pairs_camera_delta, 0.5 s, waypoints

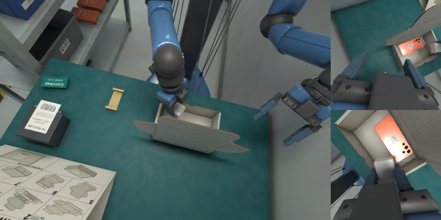R 35 -12 610, 12 48 87, -62 72 -31, 43. L 304 51 483, -48 66 57, -70 -68 21, 94. Base. Camera 687, 10 -38 -92

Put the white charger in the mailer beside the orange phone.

R: position x=+96 y=+28 z=+16 rotation rx=+0.2 ry=-9.7 rz=-17.1 grip=-5 | L: position x=+0 y=+0 z=+0 | base forward=+0 left=+0 turn_left=+0.0
